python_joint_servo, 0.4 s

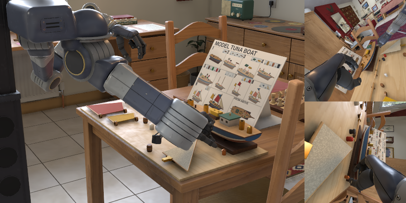R joints 65 66 -121 111 -6 -42 19, 507 -191 57, 64 -38 -66, 52 85 1, 13, tips 15 27 124, 15 67 125, 6 43 74, -10 40 66, -21 39 60. L joints 63 49 -41 110 83 -90 -25, 453 218 264, 22 -26 -94, -60 72 -34, 30, tips 15 -24 124, 24 -70 125, 7 -70 126, -10 -40 66, -21 -39 59. Torso joints 523. Base. Camera -359 -1230 651, 50 81 -32, 85 -52 -1
right.servo_j([1.135, 1.153, -2.107, 1.939, -0.110, -0.738, 0.329])
right.gripper.move(0.013)
right.move_thumb(0.015, 0.027, 0.124)
right.move_index(0.015, 0.067, 0.125)
right.move_middle(0.006, 0.043, 0.074)
right.move_ring(-0.010, 0.040, 0.066)
right.move_little(-0.021, 0.039, 0.060)
left.servo_j([1.093, 0.857, -0.722, 1.923, 1.450, -1.571, -0.440])
left.gripper.move(0.030)
left.move_thumb(0.015, -0.024, 0.124)
left.move_index(0.024, -0.070, 0.125)
left.move_middle(0.007, -0.070, 0.126)
left.move_ring(-0.010, -0.040, 0.066)
left.move_little(-0.021, -0.039, 0.059)
torso.move(0.523)
base.move(0.000, 0.000, 0.000)

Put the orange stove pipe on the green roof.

right.servo_j([1.133, 1.138, -2.130, 1.887, -0.178, -0.696, 0.355])
right.move_index(0.015, 0.066, 0.125)
right.move_little(-0.021, 0.039, 0.059)
left.servo_j([1.092, 0.859, -0.721, 1.923, 1.451, -1.571, -0.438])
left.move_thumb(0.015, -0.025, 0.124)
left.move_middle(0.006, -0.070, 0.126)
